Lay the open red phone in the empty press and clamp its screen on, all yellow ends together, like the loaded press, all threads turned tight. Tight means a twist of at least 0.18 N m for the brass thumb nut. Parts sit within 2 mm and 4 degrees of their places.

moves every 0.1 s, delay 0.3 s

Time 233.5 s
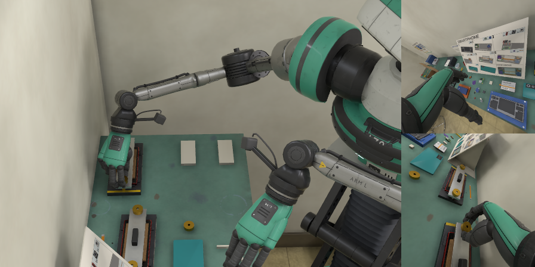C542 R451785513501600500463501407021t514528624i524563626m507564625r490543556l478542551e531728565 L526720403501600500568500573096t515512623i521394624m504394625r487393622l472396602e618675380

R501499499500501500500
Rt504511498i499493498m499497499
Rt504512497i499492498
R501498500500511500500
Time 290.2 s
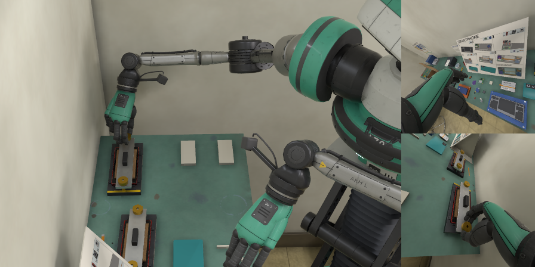C542 R449785557500600500474500404027t516528624i524570625m507569625r491540566l478539559e535723572 L526720403500600500568500573096t515512623i521394624m504394625r487393622l472396602e618675380

R501498499499554501500i499496499m500496499r500500497e539523500
R499498498499553501500t502507498i500495499m499495498r499500497l501500498
R499498498500553501500l500500498
R499498499500555501500t503508498m500495499r500500497l500500498e508525479
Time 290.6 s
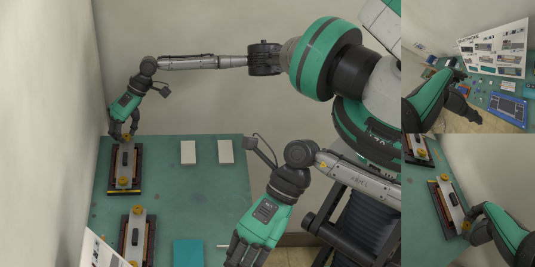C542 R450785557501600500418501443021t514532623i523568625m507567625r491540564l479540557e548729575 L527720403500600500568500573096t515512623i521394624m504394625r487393622l472396602e618675380

R498498499500558501500t502508498m500496499l500500498
R498498499500560501500r500501497l500501498
R498498499501562501500t501507499i499497500m500498500r500500498
R497499500501563500500t500503500i500499500m500499500r500500501l500500501
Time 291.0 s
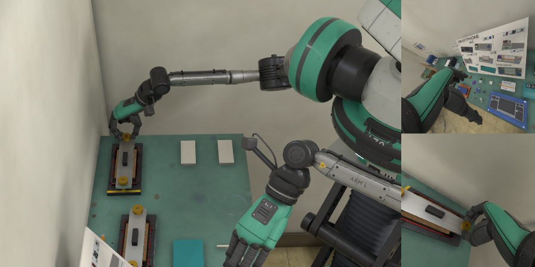C542 R450785557501600499401502517021t515531623i524567625m506566624r490540560l479540555e556738571 L526720403500600500568500573096t515512623i521394624m504394625r487393622l472396602e618675380

R497498500501558500500t500500499i500501500m500501500e459505460
R498498500501537500500t501500500i500502500m500502500
R499498501501515500500i500502500
Rt502501500i500501500
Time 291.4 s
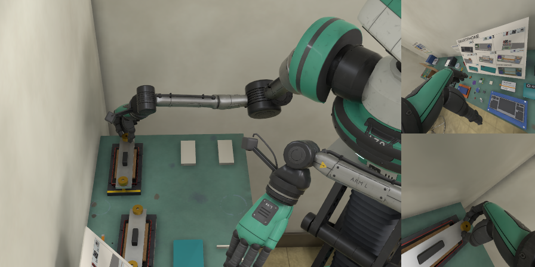C542 R450785556501600499451501587022t514529624i524566625m506565625r490540559l478540554e547748554 L526720403500600500568500573096t515512623i521394624m504394625r487393622l472396602e618675380

Ri500499500
R500500500500496500500t501503499
R500500500500475500500
R500500500500452501500t501504499
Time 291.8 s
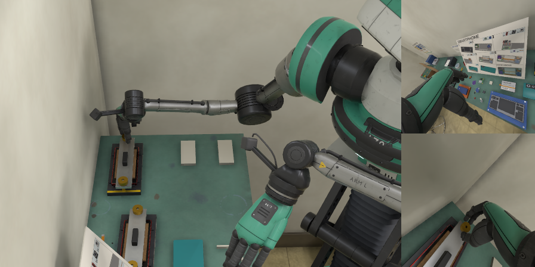C542 R449784556501600500471500596026t514527624i524568625m506567625r490540560l478540554e540747548 L526720403500600500568500573096t515512623i521394624m504394625r487393622l472396602e618675380

R501499501500441501500e539490543
R502498501500439501500
R501498501500439501500t500503499
R500499501500440501500
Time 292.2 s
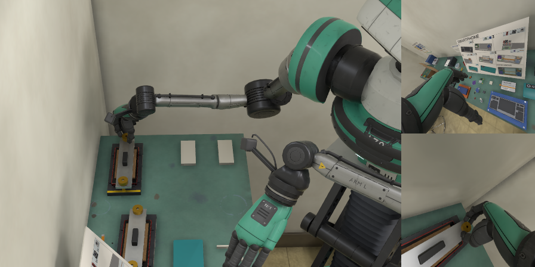C542 R449785556501600500441501580024t515528624i524567625m506567625r490540560l478540554e547747554 L526720403501600500568499573096t515512623i521394624m504394625r487393622l472396602e618675380

R500499501500443501500
R500498501500447501500t499502499
R500498502499448501500
R499499502499447501500
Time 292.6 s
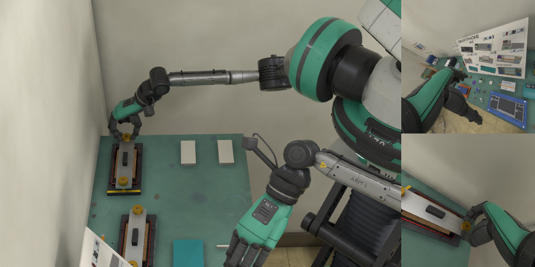C542 R450785557502600501400502495023t516530623i524568625m506568625r490540560l478540554e556738571 L526720403500600500568500573096t515512623i521394624m504394625r487393622l472396602e618675380

R498499501499446501500t499499501r500500506l500499505
R499499499500443501500t500502500i499496499m500498499r500500504l501499504
R500498500500454501500t501507499i499495499m500496499r500501500l501500500
R500498500500498500500t500508498m500496499r500500497
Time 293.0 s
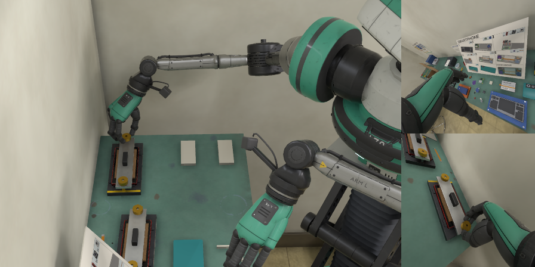C542 R450785557501600501431501427023t516530623i524568625m506568625r490540560l478540555e548729576 L526720403500600500568500573096t515512623i521394624m504394625r487393622l472396602e618675380

R500499500500538500500t499508498i500496499m500496499
R501499500500555500500t499509498r499500497l500500498
R501499500499555501500l500500498e544522504
R500499500499553501500m500495499r500500497l500501498
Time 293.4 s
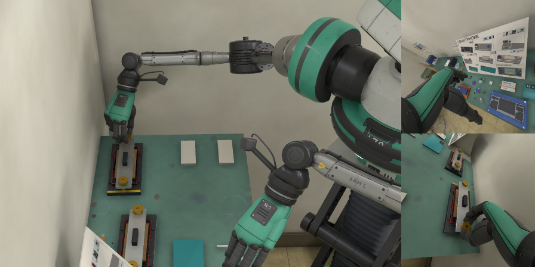C542 R450785557501600500457501410021t516530624i523565625m506566624r491541562l479540556e535724572 L526720403501600500568499573096t515512623i521394624m504394625r487393622l472396602e618675380

R499499500500552501500i499496499r500501497l500501498e525521491
R499499499500553500500l500501498
R499499499499556500500
R499500500500559500500
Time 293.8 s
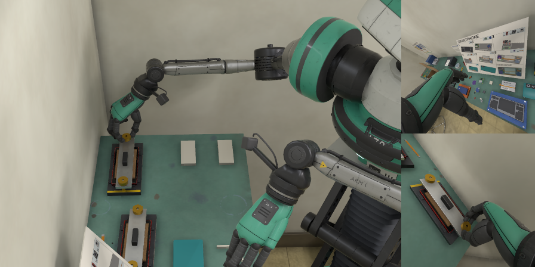C542 R450785557501600500406501466021t515530624i524565625m506566625r490540559l479540554e553732575 L526720403501600500568500573096t515512623i521394624m504394625r487393622l472396602e618675380

R499500500500561500500t502509498r500501499l500501499
R499500500500562500500t501505499i500498500m500497499
R499500501500562499500t500501500i500499500m500499500r500500501l500500501
R500499501501540499500t500499500i500501500m500501500r500499501l500499501
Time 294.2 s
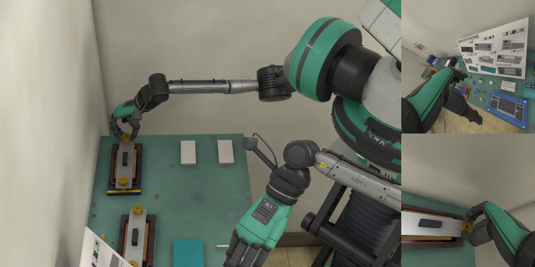C542 R450785556500600499411501546021t515530624i524565624m506566625r490541557l478541552e555743565 L526720403500600500568500573096t515512623i521394624m504394625r487393622l472396602e618675380

R500499500501493499500i500503500m500502500e503497508
R501500501501455499500t500499500m500502500
R503500502501440500500i500501500
R503500501500438500500t499500499i500499500
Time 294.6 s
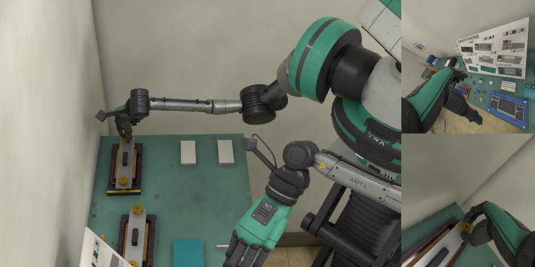C542 R449784556499600500458500591023t515528624i524565625m506567625r490541558l478541552e543748549 L526720403501600500568500573096t515512623i521394624m504394625r487393622l472396602e618675380

R501500500500439500500
R500499500500441501500t500499500
R500499501500444501500
R500499502500447501500
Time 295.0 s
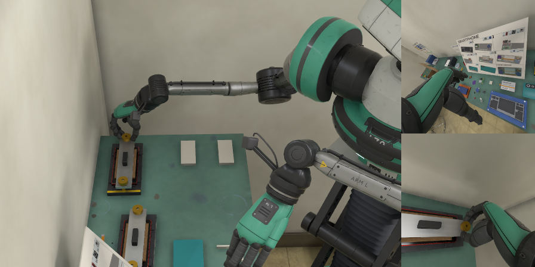C542 R450785556501600500404501529026t515527624i524567625m507568625r490541558l478541552e555744564 L527720403500600500568500573096t515512623i521394624m504394625r487393622l472396602e618675380

R500499502500448501500
R499498502499447500500i500501500r500500503l501499503
R499499501499444500500t500504500m500495500r500499508l501498507
R499499499500441500500i500501500
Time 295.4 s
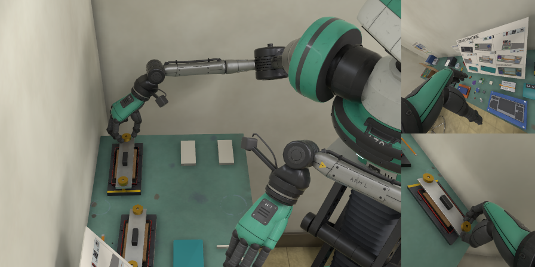C542 R450785557501600501412501452027t515526624i524567625m506568625r490541558l478541552e553732575 L526720403500600500568500573096t515512623i521394624m504394625r487393622l472396602e618675380

R500498500500470501500t499500500m499500500
R500498501499517501500t500503499i499498500m500500499r500500501l500501500
R502500501499548500500t500508497i499496499m500498498r500500497l501501498
R502498501499556500500t501510497i499495499m500495498e548520510
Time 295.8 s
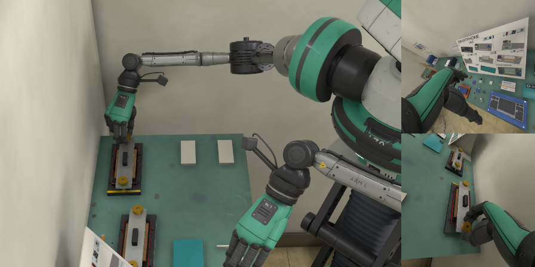C542 R449785557500600501472501404024t516528624i524568625m506566626r490540565l479539559e535724572 L526720403500600500568500573096t515512623i521394624m504394625r487393622l472396602e618675380

R500497500499555501500t501509498i500495499r500500497l501501497e540522501
R499498499499553501500t502507499i499494499m500494498r500500497
R499498499500553501500l500500498e521520489
R500498499500554500500r500500497l500500498
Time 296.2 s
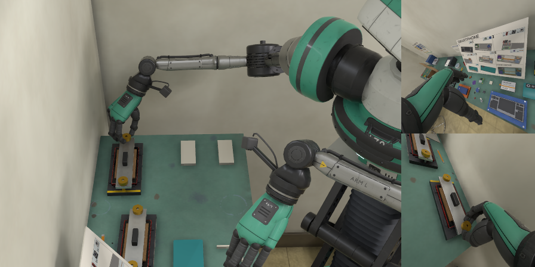C542 R450785557501600500427501432021t514531623i523567625m506567625r490540563l479540557e547729575 L526720403500600500568500573096t515512623i521394624m504394625r487393622l472396602e618675380

R499498499499557500500t501509498l500500498
R499499499500560500500r500501497l500501498
R499499499500561500500t501508498i500495499m500496499r500500498
R498499500500562500500t501503499i500498500m500499500r499500500
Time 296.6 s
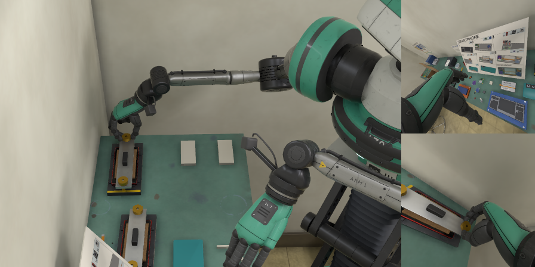C542 R450785557501600500401501513021t515530624i523566625m506565624r490540560l479540554e557738570 L526720403500600500568500573096t515512623i521394624m504394625r487393622l472396602e618675380

R498499500500561500500t501500500i500501500m500501500r500499502l500499501
R499498500501542499500t501500500i500503500m500502500
R499499500501518499500t501500500m500503500
Ri500502500
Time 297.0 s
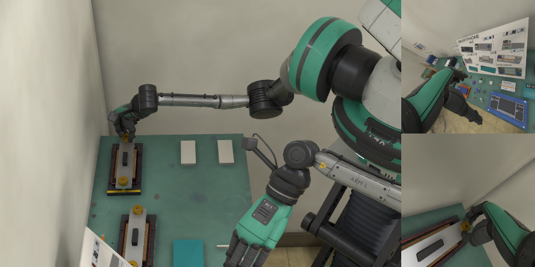C542 R449785556500600499447501585022t514529624i524565625m507565624r490540558l479541553e548748554 L526720403500600500568500573096t515512623i521394624m504394625r487393622l472396602e618675380

Rm500501500
R501500500500498500500
R500500500500479500500t502502499i500499500m500499500e515499518
R500500500500456500500
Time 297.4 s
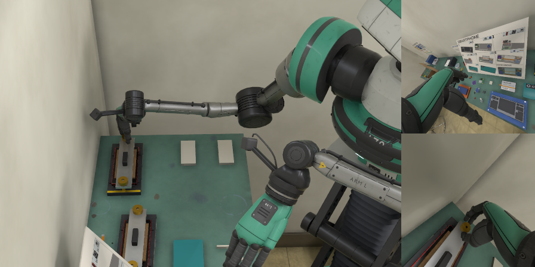C542 R449785556500600500472500596027t514527624i524568625m507568625r490539560l478540554e540748546 L526720403500600500568500573096t515512623i521394624m504394625r487393622l472396602e618675380

R501500500501442500500
R502499501501438500500e534484543
R502499501500439500500
R501499501500440501500t499501500
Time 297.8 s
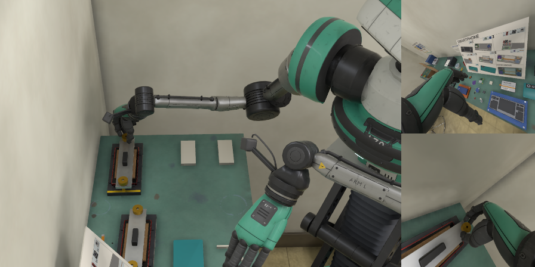C542 R449785556500600500436500577025t516527624i524568625m507567625r491539560l478540554e546748553 L526720403501600500568499573096t515512623i521394624m504394625r487393622l472396602e618675380

R500499501500443501500
R500498501500446501500t499500500
R500498501499447501500
R499499501499447501500
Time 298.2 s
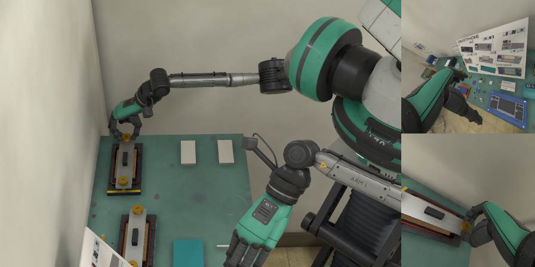C542 R450785557501600501400501500024t516528624i524568625m506567625r491539560l478540554e556739569 L526720403500600500568500573096t515512623i521394624m504394625r487393622l472396602e618675380

R499499501500446501500t500500501m500501501r500501506l501499506
R500500500500443500500t500499500m500500501
R500499500500448500500t500504499i500497499m500498499r499501504l500500503
R499498500500489500500t501509498i499495499m500494498r499501498l500501498
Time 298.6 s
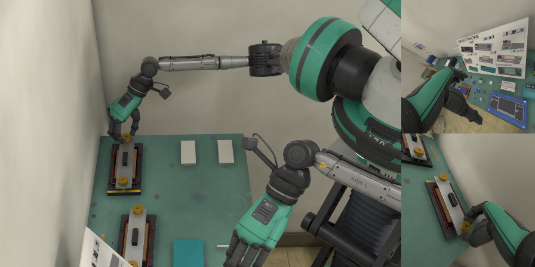C542 R450785557500600501429501430025t515528624i524568625m506567625r491539560l478540554e549729576 L526720403500600500568500573096t515512623i521394624m504394625r487393622l472396602e618675380

R500499500500533500500t501510498i499495499r500500497
R502499501499553500500t501510498r500500497l501500497
R502498500499556501500i500496499r500500497l501501498e547524504
R501499499499554501500i500495499m499496499l500501498e538525496
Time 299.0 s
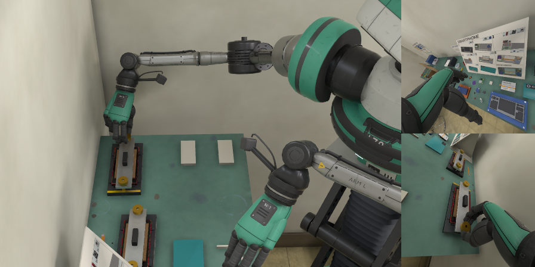C542 R449785557501600501461501408021t515529624i523565625m507565624r490541564l479540557e534724571 L526720403501600500568499573096t515512623i521394624m504394625r487393622l472396602e618675380

R500499498499553501500r500500497l500500498
R500499498500554500500t503508498i499494499m500494498r500501497l500500498
R500499499500556500500
R499499499500559501500t504509498r500501498l500501498
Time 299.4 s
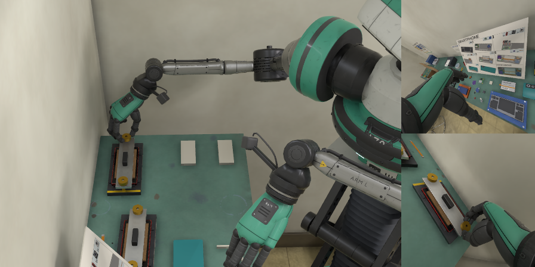C542 R450785557501600500408501462020t514530624i524566625m506565625r490541560l479541555e552733574 L526720403500600500568500573096t515512623i521394624m504394625r487393622l472396602e618675380

R499499499500561501500
R499499499500562501500t502506499i499496499m500497499
R498499499501563500500t500502500i500499500m500499500r500500501l500500501
R498499499501548500500t499500500i500501500m500501500
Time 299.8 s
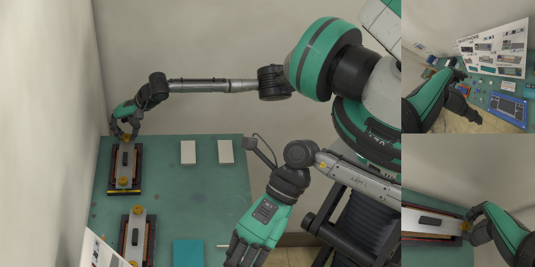C542 R450785557501600499409501542020t515530624i524565625m507564624r490541558l478541552e555742566 L526720403500600500568500573096t515512623i521394624m504394625r487393622l472396602e618675380

R499499499501503501500t500499499i500502500m500502500l500499501
R500499500501461501500t501499500i500503500m500502500
R502499501501442501500e536489542
R501498501501439501500i500501500m500501500
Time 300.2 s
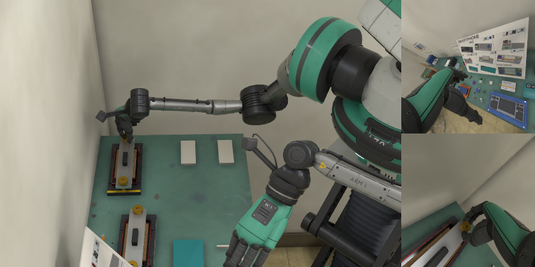C542 R449785556501600499459501591023t513528624i524566625m507566625r490541558l478541553e543748549 L526720403501600500568500573096t515512623i521394624m504394625r487393622l472396602e618675380

R500498501500440501500
R500498501500442501500
R500498501500445501500t500499500r500500501l501500501
R499498501500447501500
